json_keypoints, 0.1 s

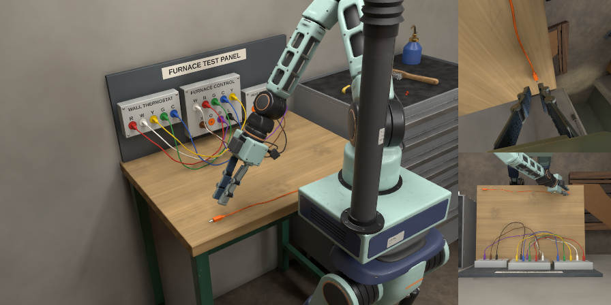R 316 257 73, 4 57 -82, -100 6 0, 21. Base. Camera -622 742 785, 77 -42 -48, -51 -86 -6
{"arm": {"points": [311.1, 188.1, 171.4, 336.2, 255.2, 73.0, 295.2, 257.9, 73.0]}, "base": [0.0, 0.0, 0.000]}

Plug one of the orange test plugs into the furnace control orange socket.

{"arm": {"points": [305.3, 194.6, 167.2, 329.1, 262.5, 69.0, 288.1, 264.5, 69.0]}}
